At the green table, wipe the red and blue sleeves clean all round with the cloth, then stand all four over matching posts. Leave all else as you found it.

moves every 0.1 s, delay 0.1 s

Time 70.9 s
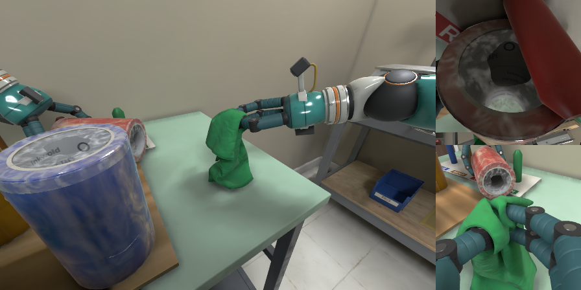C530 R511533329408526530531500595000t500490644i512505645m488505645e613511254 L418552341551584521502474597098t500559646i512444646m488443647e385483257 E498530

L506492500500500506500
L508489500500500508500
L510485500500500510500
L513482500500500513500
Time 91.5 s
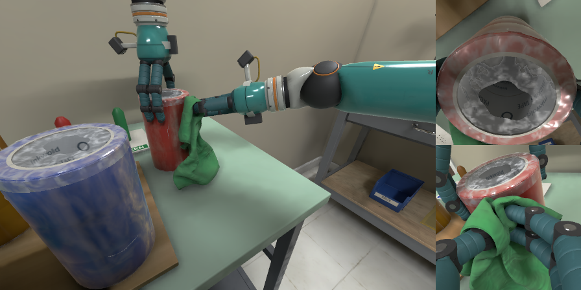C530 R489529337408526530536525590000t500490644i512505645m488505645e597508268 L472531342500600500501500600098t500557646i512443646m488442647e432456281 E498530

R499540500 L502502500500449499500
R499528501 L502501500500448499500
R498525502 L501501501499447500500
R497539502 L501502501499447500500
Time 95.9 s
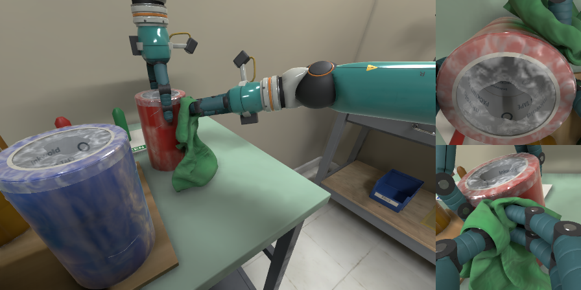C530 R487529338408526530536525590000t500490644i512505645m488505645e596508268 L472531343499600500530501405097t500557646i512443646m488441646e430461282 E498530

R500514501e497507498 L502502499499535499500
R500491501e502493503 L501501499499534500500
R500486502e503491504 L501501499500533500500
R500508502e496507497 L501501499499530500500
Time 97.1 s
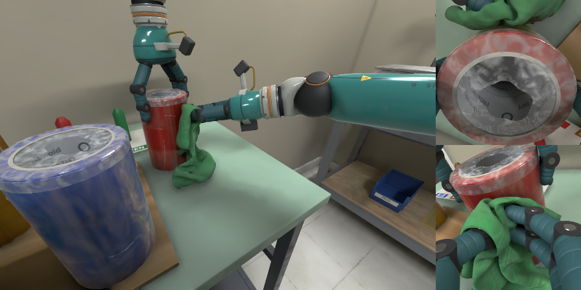C530 R488534338408526530536525590000t500490644i512505645m488505645e595511268 L472532342500600500458501409097t500557646i512443646m488442646e429463282 E498530

R498494501 L500503501499476500500
R498516499 L500503500499470500500
R497505498 L500503499499467500500
R497484499 L500503499499466501500
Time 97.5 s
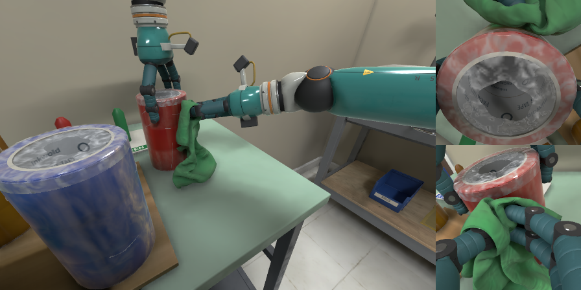C530 R487533338408526530536525590000t500490644i512505645m488505645e595509268 L473532343501600501493501400097t500557646i512443646m488441646e430462282 E498530

R498495499 L500503499499466500500
R499520499 L501503499499465500500
R498530498 L501503500499458500500
R499529498 L500503500499451500500
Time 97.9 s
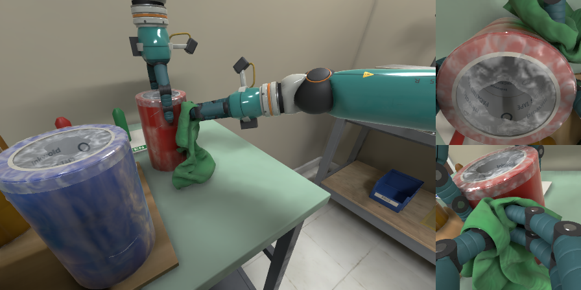C530 R487534337408526530536525590000t500490644i512505645m488505645e595510268 L473532343500600501543501410097t500557646i512443646m488441646e430462282 E498530

R499535498 L500503500499448499500
R499536498 L500503499498448499500e503496500
R500508498 L500503499498447500500
R501475499 L501503499499447500500
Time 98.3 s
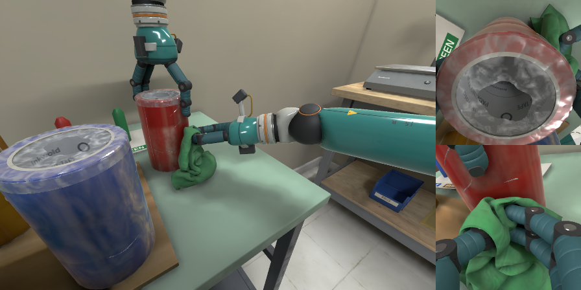C530 R488547336408526530536526590000t500490644i512505645m488505645e590520263 L472532343499600501593501464097t500557646i512443646m488441646e430460281 E498530

R501468500 L501503499499447499500
R501475500 L501503499499449499500
R501472500e512476510 L501503500500456499500
R501468501 L501503500500462499500
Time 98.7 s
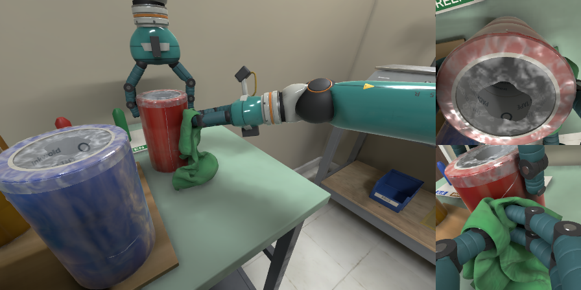C530 R488535336408526530536525590000t500490644i512505645m488505645e595513266 L472532342499600500593501537097t500557646i512443646m488441646e432459281 E498530

R501492501 L501503500500466499500
R500516501 L502503500500467499500
R500505500 L502503500500466499500
R500484501 L501503500500465499500
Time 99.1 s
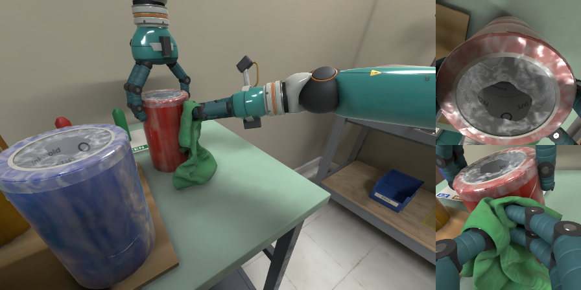C530 R489533336408526530536525590000t500490644i512505645m488505645e597509267 L472532342499600500564501577097t500557646i512443646m488441646e432458282 E498530

R500495502 L501503500500466499500
R500516502 L501503500500466499500
R500507501 L501503500500466499500
R500489502 L501503500500465500500
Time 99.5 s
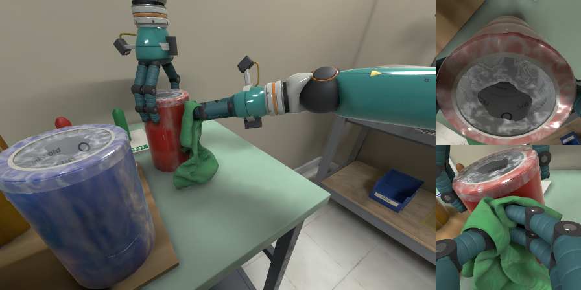C530 R489533337408526530536525590000t500490644i512505645m488505645e597509267 L472532342500600500519500598097t500557646i512443646m488441646e432457281 E498530

R499506502 L501503500500458500500
R499534502 L501503500500451500500e504494500
R499532502 L501503501500448500500
R499515503 L501502501500448500500
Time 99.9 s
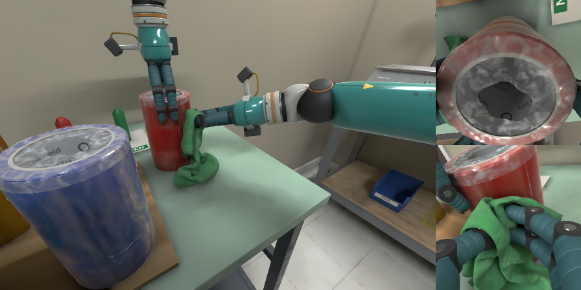C530 R490539337408526530536525590000t500490644i512505645m488505645e595513266 L472532342500600500457500590097t500557646i512443646m488441646e433455281 E498530

R498521502 L501502500500447500500
R497531501 L501503500500447500500
R497508501 L501502501500447500500
R496477502 L501502501499448500500
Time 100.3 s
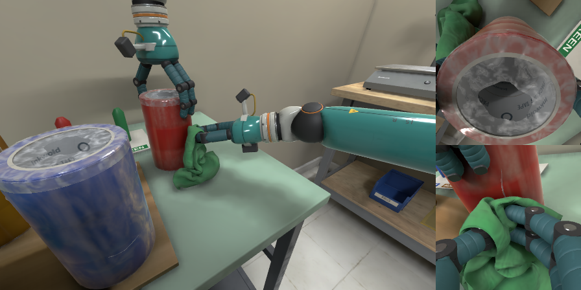C530 R489547338408526530536526590000t500490644i512505645m488505645e590520263 L472532342500600500406500535097t500557645i512443646m488441646e434453281 E498530

R496475502 L500502501500447500500
R496489500 L501502500500449500500
R496491499 L501502500500458500500
R498486500 L501502500500470500500t500465498
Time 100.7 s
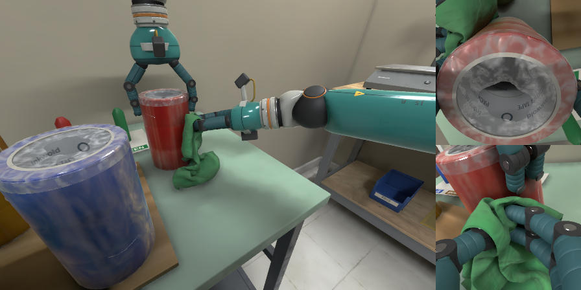C530 R488539338408526530537525590000t500490644i512505645m488505645e592515266 L472532342500600500407500462097t500557645i512444646m488442646e435451281 E498530

R506489498 L501501500500483500500t500476501i500521501m500521502
R513496495 L501500500t500497503i500502503m500503503
R514506495 L500500501t500509501i500490501m500491501
R510510498 L499499502t500514500i500487500m500488500
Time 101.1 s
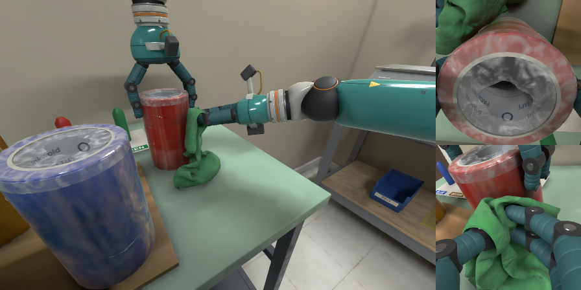C530 R492536337408526530536525590000t500490644i512505645m488505645e596513265 L473531342500600500417500444101t500559646i512442648m488441647e436450281 E498530

R507514498 L499499503t500514498i500486498m500488498
R505512499 L499498503500503500500t500508499i500493499m500494499
R504508499 L500499502500521500500t500501499i500498499m500499499
L500500501500541500500i500501500m500501500
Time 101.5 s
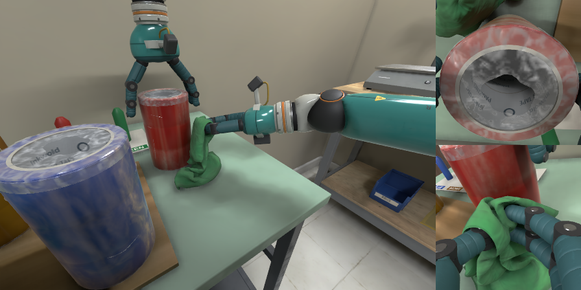C530 R495541336408526530536525590000t500490644i512505645m488505645e597516262 L472531343500600500414500449126t500573645i512429647m488429646e436450281 E498530

L500500500500551500500
L499501500500552500500t500494500i500504500m500504500
L499501500500552500500i500505500m500505500
L500500500501551500500i500505500m500505500
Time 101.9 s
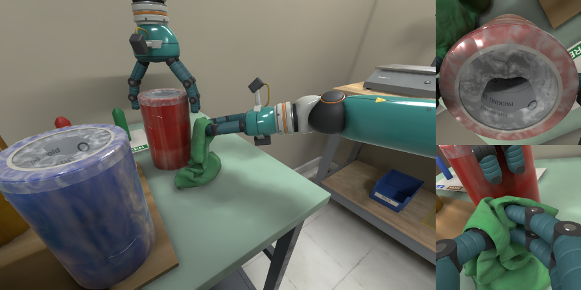C530 R495541336408526530536525590000t500490644i512505645m488505645e597517262 L472531343500600500402500522119t500568645i512432647m488432647e435453281 E498530

L500501500501551500500t500497500i500504500m500505500e498501500
L500501500500548500500i500504500m500505500
L500500500500530500500t500498500i500504500m500505500
Lt500498500i500504500m500505500
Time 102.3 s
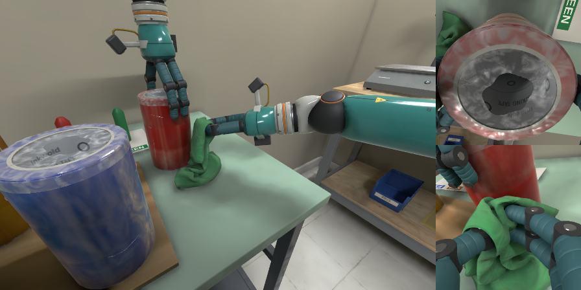C530 R495541336408526530536525590000t500490644i512505645m488505645e597517262 L472531343500600500441500581109t500564646i512438647m488439647e434454281 E498530

Lt500497500i500504500m500505500
L500500500500500500500t500497500i500504500m500501500
Lt500496500i500505500
Li500499500
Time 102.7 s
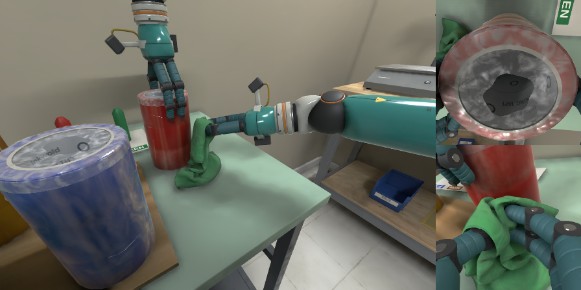C530 R495541336408526530536525590000t500490644i512505645m488505645e597517262 L472531343500600500444500583102t500560646i512442647m488441646e434454281 E498530

Lt500496501i500504501m500505501
Lt500483501i500515501m500516501
Lt500470500i500526501m500526501
Lt500466499i500529500m500529500
Lt500465497i500529499m500530499
Li500529499m500529499
R500501500
Lt500466498
hold
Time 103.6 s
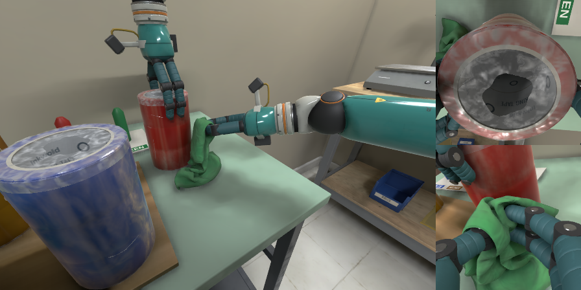C530 R495541336408526530536525590000t500490644i512505645m488505645e597517262 L472531343500600500444500583098t500558646i512443647m488443647e434454281 E498530

hold
R494500503 L500501500
R488500506e490496508 L500502500
R485500507
R487499506 L500503500500501500500
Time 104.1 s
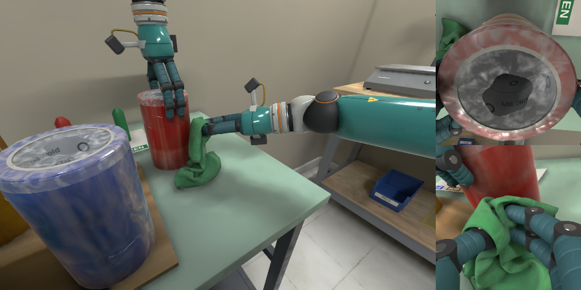C530 R492542337408526530536525590000t500490644i512505645m488505645e595516263 L472531343500600500444500583098t500558646i512443647m488443647e434455281 E498530

R492497503 L500503500500508500500
R497489501 L500503500500516500500
R500470501 L500503500500524500500
R500458500 L501503499501530500500
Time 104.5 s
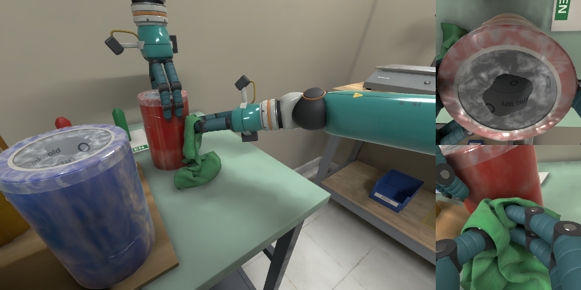C530 R489540339408526530536525590000t500490644i512505645m488505645e592515266 L472531344501600500453501589098t500558646i512443647m488443647e434455281 E498530

R500482500 L500503499501533500500
R499511499 L500503500500534500500
R499504499 L500503500501534501500
R499483500 L500503500501534500500
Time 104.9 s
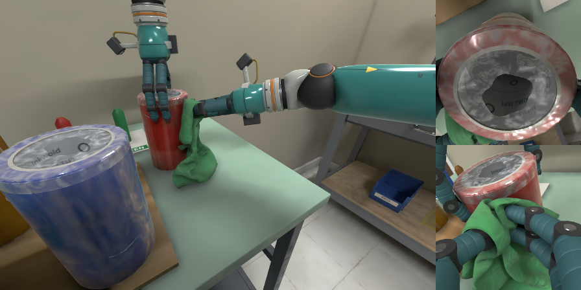C530 R489533339408526530536525590000t500490644i512505645m488505645e595510268 L472531344501600499498501600098t500558646i512443647m488443647e433457282 E498530

R500495500 L500503500501534500500
R499516499 L500503501501534500500
R499505500 L500503501501534500500
R499483500 L500503500501534500500
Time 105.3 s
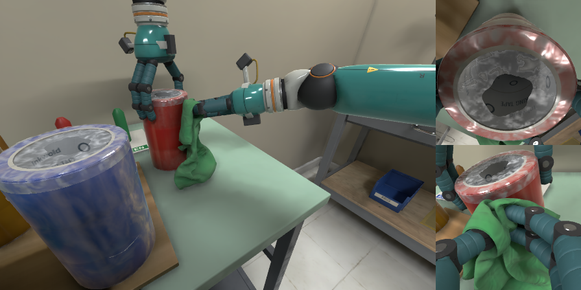C530 R489533338408526530536525590000t500490644i512505645m488505645e595510268 L472531343500600499546501589098t500558646i512443647m488443647e433458282 E498530

R499495500 L500503500501534499500
R499521500 L500503500501535499500
R499529500 L500503501501542499500
R498526500 L500503501501549499500
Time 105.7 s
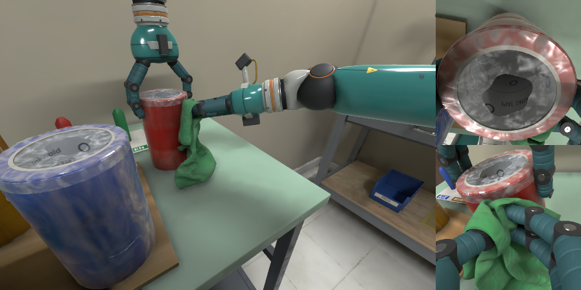C530 R488533338408526530536525590000t500490644i512505645m488505645e595511267 L472531343500600499583501556098t500557646i512443647m488443647e433459282 E498530

R498533500 L500503501501552499500
R499537500 L501503501501553499500
R498508501 L501503501501553498500
R498473502e511479511 L501503500500553498500e497501500
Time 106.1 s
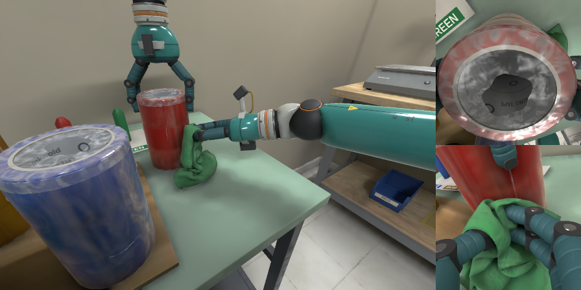C530 R488547338408526530536525590000t500490644i512505645m488505645e589520263 L472531344499600500599501486098t500557646i512442647m488443646e432461282 E498530

R498465502 L501503500500552499500
R499475501 L503503499500551499500
R499473501 L503503499499545499500t500464497i500531499m500531499
R499470502 L502503499499538499500
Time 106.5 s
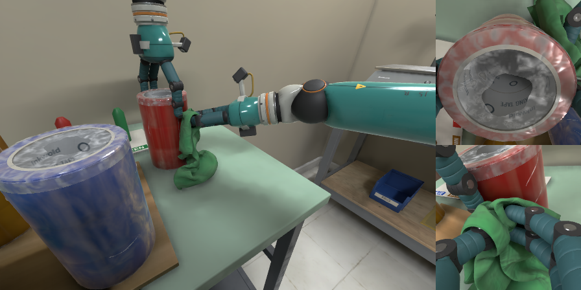C530 R487536338408526530536525590000t500490644i512505645m488505645e594512267 L472531344499600501562501421098t500557646i512442647m488442646e431461282 E498530

R499492502 L502503499499535499500
R499514501 L502503498499535499500
R499505501 L503503498499534499500
R499485502 L503503498499534499500
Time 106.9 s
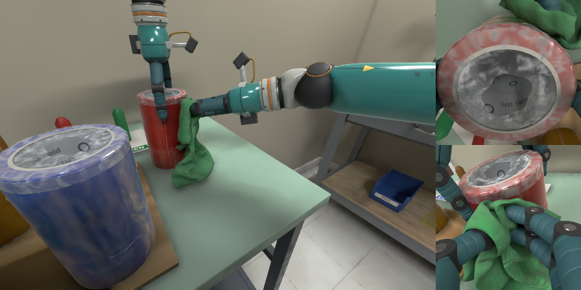C530 R487532338408526530536525590000t500490644i512505645m488505645e595509268 L472531344499600501513501401098t500557646i512442647m488442646e431462282 E498530

R499495502 L502503498499532499500
R498515501 L502503498499526499500
R499505501 L503503498499509500500
R499485501 L503503498499491500500
